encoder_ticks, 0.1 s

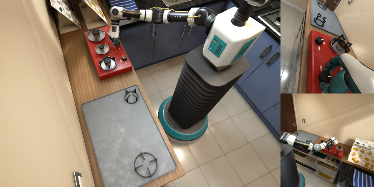R joints 30 60 56 86 -91 -75, 405 -601 1004, 0 1 -100, 66 75 0, 25, tips 16 26 124, 24 66 125, 6 66 125, -10 43 56, -22 42 51. Torso joints 442. Base. Camera 786 341 1975, -26 -41 -87, -84 53 0
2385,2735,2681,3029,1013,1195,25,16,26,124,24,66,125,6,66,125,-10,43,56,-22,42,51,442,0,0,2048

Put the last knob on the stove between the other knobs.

2386,2730,2674,3024,1017,1188,11,17,43,119,22,55,122,6,59,122,-10,43,56,-21,41,51,442,0,0,2048
